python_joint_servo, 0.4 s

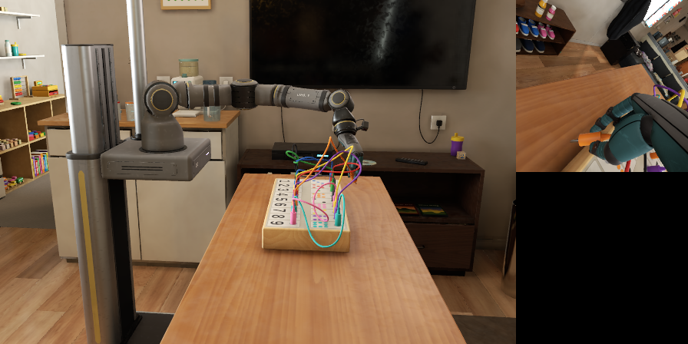R joints -22 88 -84 47 52 66 56, 644 -130 105, -4 -2 -100, 28 -96 0, 0, tips 9 31 104, 18 48 106, 5 37 53. Torso joints 577. Base. Camera 525 -1447 465, -11 96 -26, 99 11 0
arm.servo_j([-0.392, 1.531, -1.462, 0.824, 0.912, 1.152, 0.980])
arm.gripper.move(0.000)
arm.move_thumb(0.009, 0.031, 0.104)
arm.move_index(0.018, 0.048, 0.106)
arm.move_middle(0.005, 0.037, 0.053)
torso.move(0.577)
base.move(0.000, 0.000, 0.000)

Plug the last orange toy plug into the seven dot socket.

arm.servo_j([-0.424, 1.468, -1.417, 0.919, 0.881, 1.042, 0.580])
arm.move_thumb(0.015, 0.046, 0.099)
arm.move_index(0.016, 0.032, 0.098)
